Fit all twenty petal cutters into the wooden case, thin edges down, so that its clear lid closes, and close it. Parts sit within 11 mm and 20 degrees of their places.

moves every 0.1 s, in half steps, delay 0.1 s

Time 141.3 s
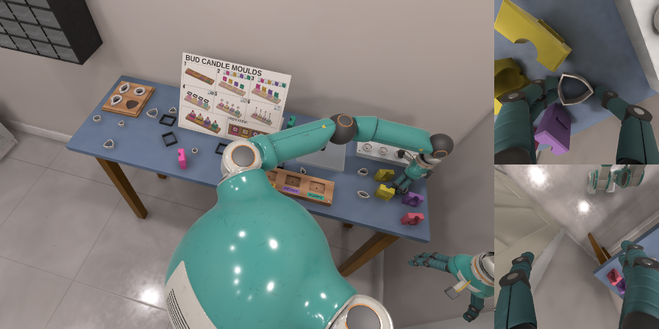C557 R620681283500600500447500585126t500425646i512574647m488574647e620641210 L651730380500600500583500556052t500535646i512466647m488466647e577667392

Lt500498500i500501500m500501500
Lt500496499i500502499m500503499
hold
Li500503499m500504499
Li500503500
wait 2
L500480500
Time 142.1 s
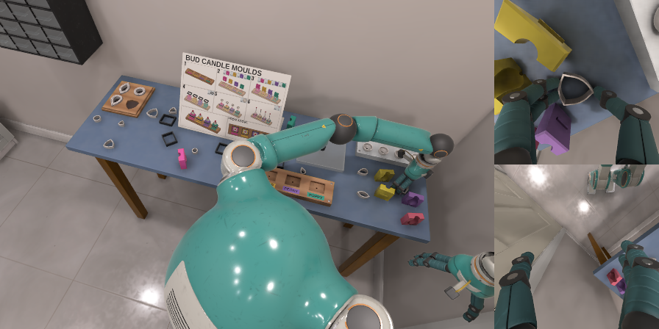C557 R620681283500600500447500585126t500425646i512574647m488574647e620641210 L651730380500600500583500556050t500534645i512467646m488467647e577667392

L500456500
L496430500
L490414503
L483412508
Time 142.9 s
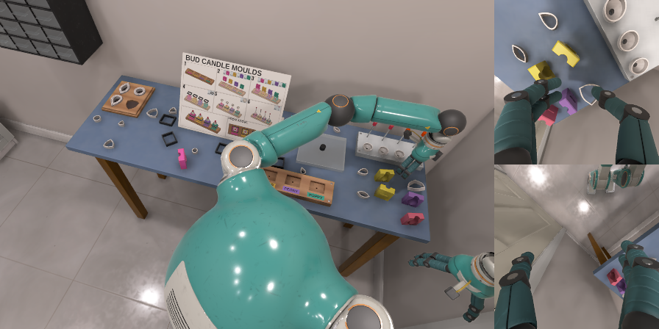C557 R620681282500600500447500585126t500425646i512574647m488574647e620641210 L643706382501600500583500556044t500531645i512470646m488470646e571653401

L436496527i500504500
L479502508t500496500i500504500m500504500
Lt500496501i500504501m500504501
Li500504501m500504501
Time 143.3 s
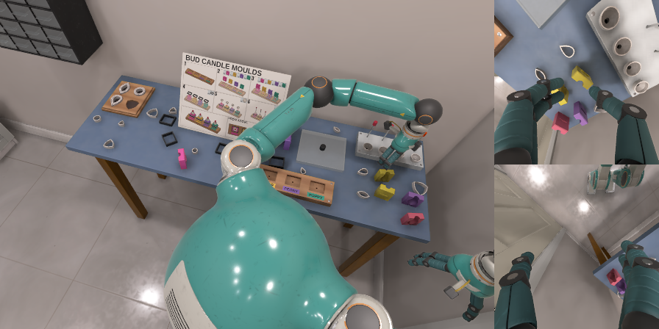C557 R620681283500600500447500585126t500425646i512574647m488574647e620641210 L630703388501600500583500556036t500527645i512474646m488474646e560652415

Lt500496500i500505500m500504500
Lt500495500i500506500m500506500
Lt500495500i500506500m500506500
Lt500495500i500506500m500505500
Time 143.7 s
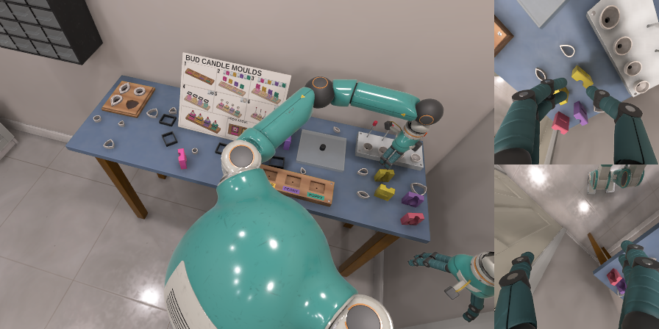C557 R620681283500600500447500585126t500425646i512574647m488574647e620641210 L630703388500600499583500556026t500522645i512479647m488479647e561652415

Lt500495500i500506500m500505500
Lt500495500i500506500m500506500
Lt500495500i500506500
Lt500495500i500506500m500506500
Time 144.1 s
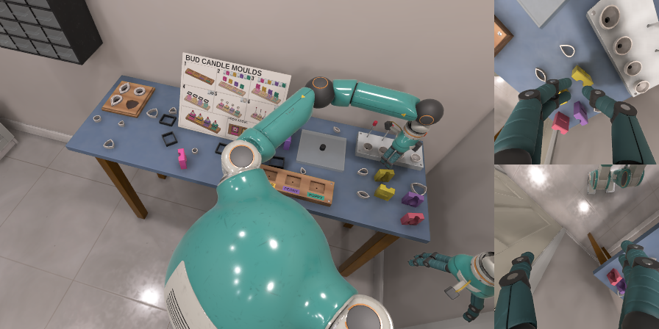C557 R620681283500600500447500585126t500425646i512574647m488574647e620641210 L630703388500600500583500556014t500516645i512486647m488485647e561652415

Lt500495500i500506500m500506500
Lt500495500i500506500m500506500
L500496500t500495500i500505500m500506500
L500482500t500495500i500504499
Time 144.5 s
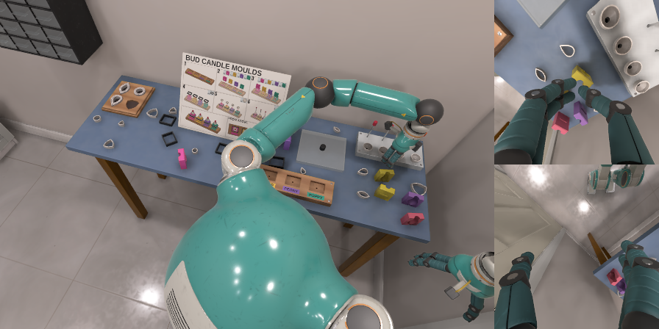C557 R620681283500600500447500585126t500425646i512574647m488574647e620641210 L630703388500600500583500556001t500510645i512492647m488492647e561652415

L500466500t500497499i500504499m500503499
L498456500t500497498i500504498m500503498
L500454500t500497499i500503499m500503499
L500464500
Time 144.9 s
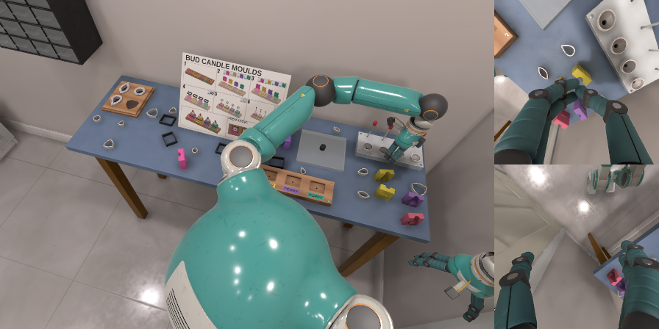C557 R620681283500600500447500585126t500425646i512574647m488574647e620641210 L630697388500600499583500556000t500506645i512496647m488496646e561649414

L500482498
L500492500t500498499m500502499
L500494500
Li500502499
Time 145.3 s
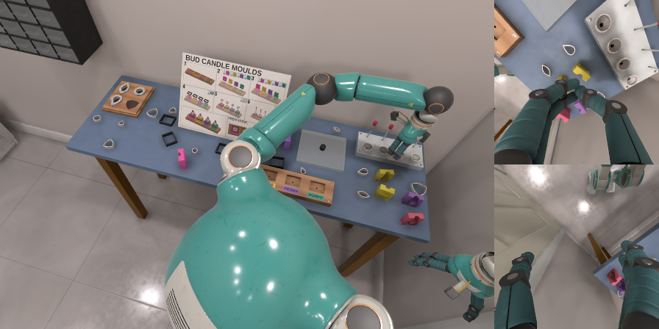C557 R620681283500600500447500585126t500425646i512574647m488574647e620641210 L630692388500600499583500556000t500506645i512496647m488496647e561646413

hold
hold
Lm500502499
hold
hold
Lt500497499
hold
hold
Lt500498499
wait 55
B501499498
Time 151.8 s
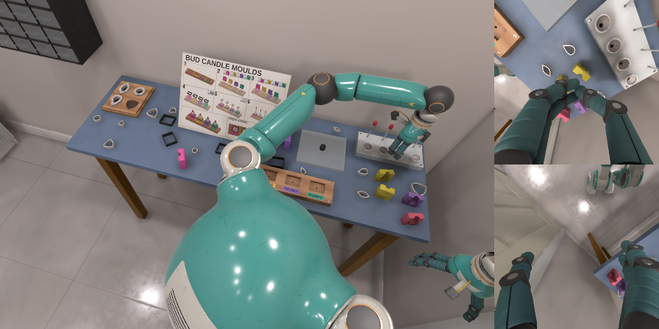C557 R620681283500600500447500585126t500425646i512574647m488574647e620641210 L630692388500600500583500556000t500506645i512496646m488496646e561646413

B503493488
B507485474
B510478463
B511475459
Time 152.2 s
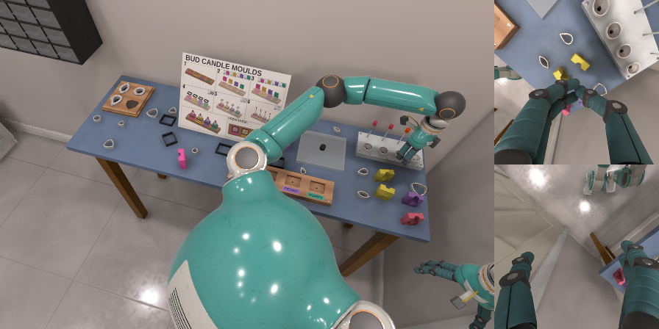C557 R622681275500600499452500588126t500425646i512574647m488574647e620641205 L638692379500600499585500552000t500506645i512496646m488496646e568646409

B509478464
B506486476
hold
hold
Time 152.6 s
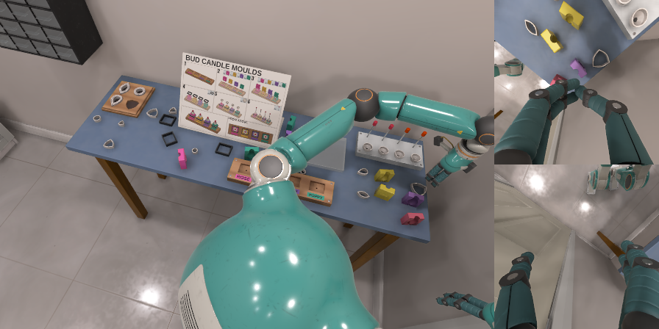C557 R627681259500600500460500592126t500425646i512574647m488574647e617641188 L653692361500600500590500544000t500506645i512496646m488496646e587646397

hold
hold
hold
hold
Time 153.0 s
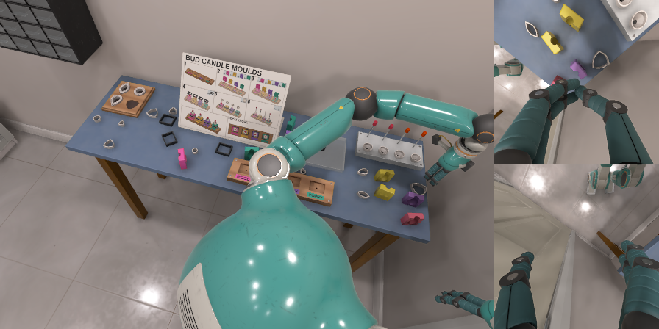C557 R627681260500600500460500592126t500425646i512574647m488574647e617641188 L652692363500600500590500544000t500506645i512496646m488496646e586646397

hold
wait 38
L504510504500504500500
L509520509500508500500t500503500i500496500m500496500
L511526511500512500500t500519502i500480502m500480502
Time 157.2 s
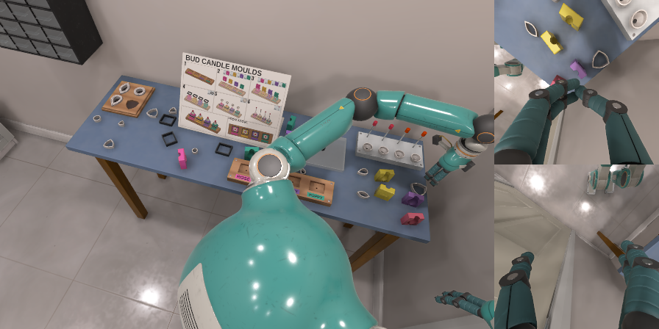C557 R627681260500600500460500592126t500425646i512574647m488574647e617641188 L652692363500600500590500543000t500506645i512496646m488496646e587646397

L511524511500518500500t500529501i500471501m500471501
L511528513500530500500t500532500i500469500m500469500
L514532515500544500500i500477499m500477499
L516532514500550500500
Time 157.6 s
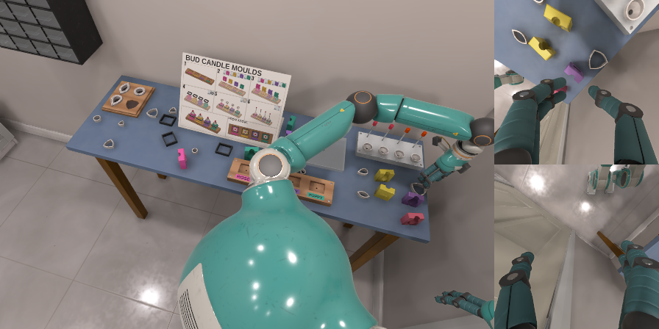C557 R627681260500600500460500592126t500425646i512574647m488574647e617641188 L654698365500600499596500529042t500531647i512472648m488472648e588650397

L516532514500552500500
L514534515500556500500
L516536514500558498500
L516536514500556498500
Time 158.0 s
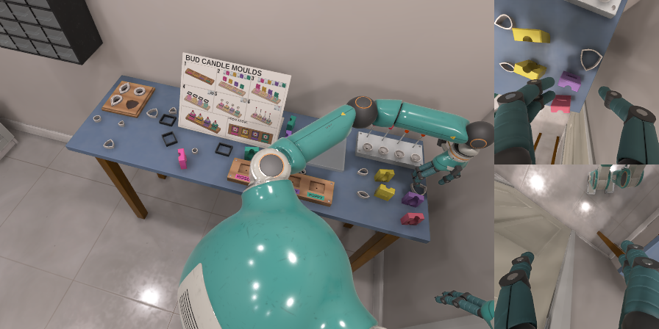C557 R627681260500600500460500592126t500425646i512574647m488574647e617641188 L658705369499600499600501490066t500542646i512459647m488459647e589654397

L514534515502554500500
L513530513502550500500
L513528513500548500500
L511526513500544500500
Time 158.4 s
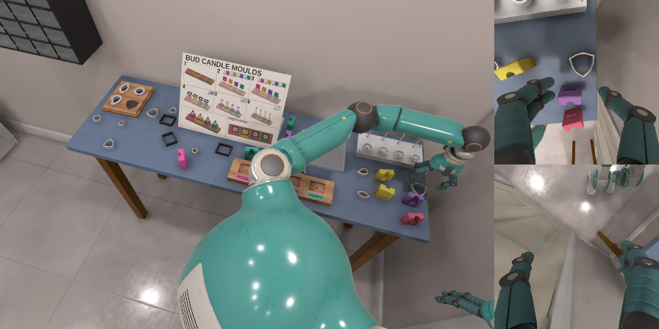C557 R627681260500600500460500592126t500425646i512574647m488574647e617641188 L661713372499600500588500452066t500542646i512459647m488459647e590658395

L511526511500536500500
L511526511500530500500
L511524509500526498500
L507520507500520498500
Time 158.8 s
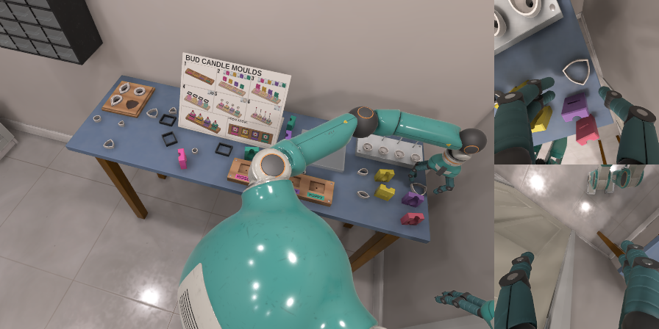C557 R627681260500600500460500592126t500425646i512574647m488574647e617641188 L663718374499600500571500430066t500542646i512459647m488459647e591662394

L505516506500510500500
L505514506500504500500
L504514504500502500500
L502510502500502500500
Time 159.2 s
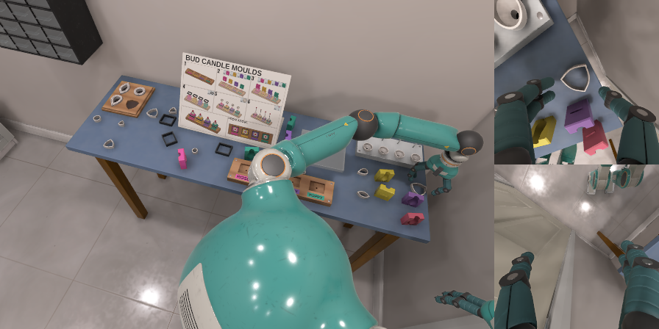C557 R627681260500600500460500592126t500425646i512574647m488574647e617641188 L664722376500600499564500423066t500542646i512459647m488459647e592664393

L502506500
hold
hold
L500500502
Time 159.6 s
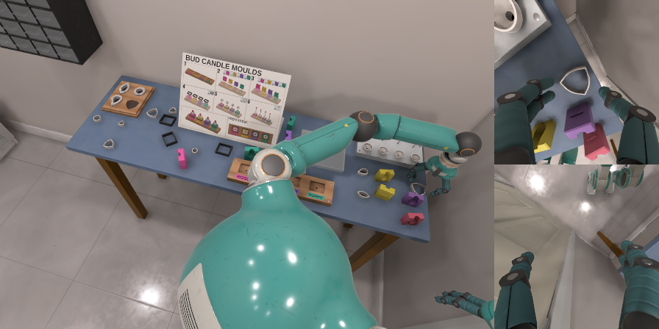C557 R627681260500600500460500592126t500425646i512574647m488574647e617641188 L665724376499600499563500422066t500542646i512459647m488459647e592665393

hold
hold
hold
L502510500500494500500t500495500i500505500m500505500
L504522500500490500500
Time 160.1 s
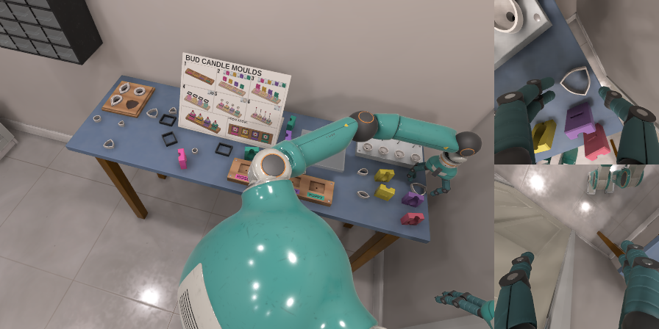C557 R627681260500600500460500592126t500425646i512574647m488574647e617641188 L665724376500600499563500423066t500542646i512459647m488459647e592665393

L504526500500490500500t500495500m500505500
L504524502500492500500t500495500i500505500m500505500
L502518500t500495500i500505500m500505500
L500512500t500495500i500505500m500505500
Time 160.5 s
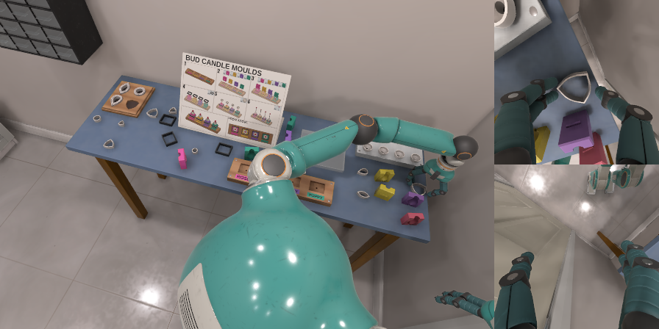C557 R627681260500600500460500592126t500425646i512574647m488574647e617641188 L666729376499600499569500427054t500536646i512465647m488465647e593667392

Lt500495500i500506500m500505500
Lt500495500i500506500m500505500
Lt500495500i500506500m500505500
Lt500499500i500501500m500501500
Lt500495499i500503499m500503499
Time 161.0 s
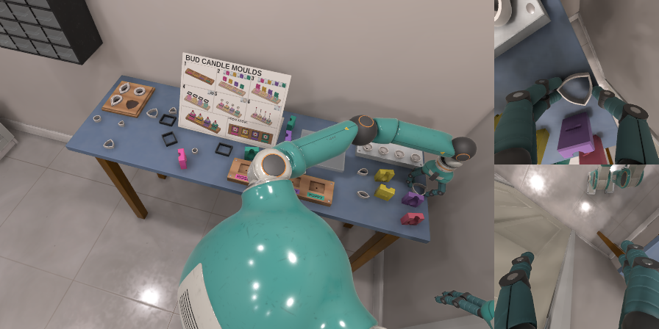C557 R627681260500600500460500592126t500425646i512574647m488574647e617641188 L666730376500600499568500427044t500532646i512471647m488470647e593668392

Lt500492497i500506498m500505498
Lt500490497i500508498m500507498
hold
L500496500m500507499
L500478500t500491498
